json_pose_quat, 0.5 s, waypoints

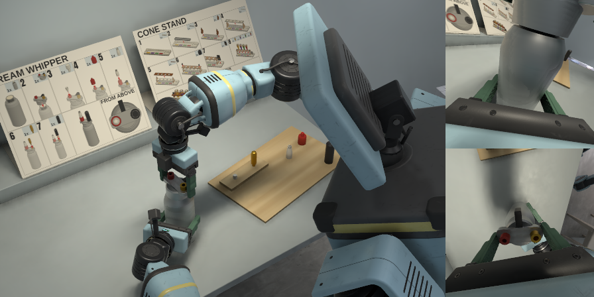R 582 -45 191, 0 0 -100, -95 33 0, 86. L 582 -51 67, 7 -97 -23, -100 -8 0, 76. Base. Camera 24 937 1227, 31 -71 -64, -92 -39 -2
{"right": {"position": [0.582, -0.045, 0.191], "rotation": [0.001, -0.581, 0.814, 0.002], "gripper": 0.086}, "left": {"position": [0.582, -0.051, 0.067], "rotation": [0.422, 0.576, -0.533, 0.453], "gripper": 0.076}, "base": [0.000, 0.000, 0.000]}

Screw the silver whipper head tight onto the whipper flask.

{"right": {"position": [0.583, -0.045, 0.191], "rotation": [0.005, -0.580, 0.815, -0.002], "gripper": 0.101}, "left": {"rotation": [0.423, 0.576, -0.533, 0.453], "gripper": 0.067}}
